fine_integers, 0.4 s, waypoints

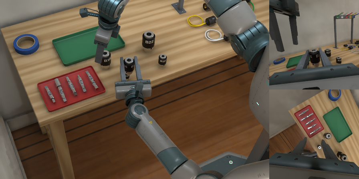R 505 -527 222, 9 -19 -98, -65 -76 8, 66. L 411 -484 175, -34 -94 2, -94 34 0, 42. Camera 870 407 1242, -30 -55 -78, -89 45 3
50510,-52658,22202,28043,-10276,2284,6585,41063,-48353,17499,9404,-13368,9537,4196

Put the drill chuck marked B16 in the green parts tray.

42331,-48239,22490,30409,-6495,470,6585,41106,-48359,17679,9392,-13339,9547,3204
